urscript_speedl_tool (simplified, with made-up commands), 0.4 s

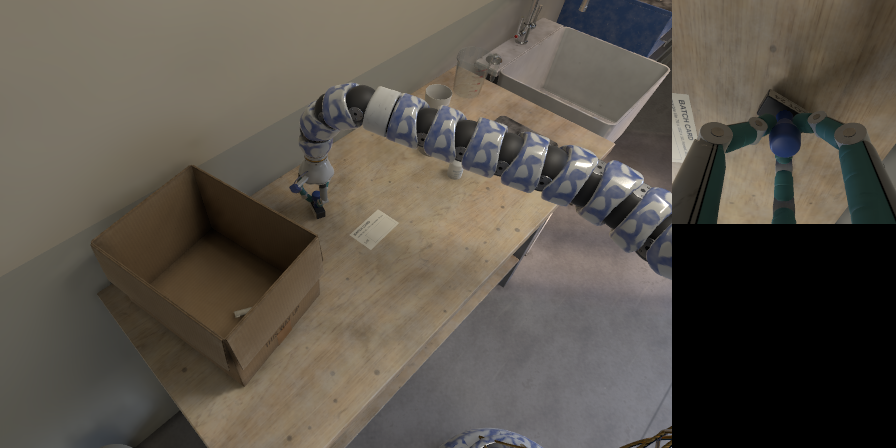R -41 913 826, 0 100 0, -43 0 90, 19, tips 0 -16 146, 15 9 146, -15 9 146. Camera 1871, 1 78 63, 100 -1 0

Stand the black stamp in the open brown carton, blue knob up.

speedl(in_tool([0.001, 0.000, -0.058, 0.00, 0.00, 0.00]), a=5)
rq_move(249)
set_thumb([0.000, -0.004, 0.002])
set_index([0.003, 0.001, 0.002])
set_middle([-0.003, 0.001, 0.002])
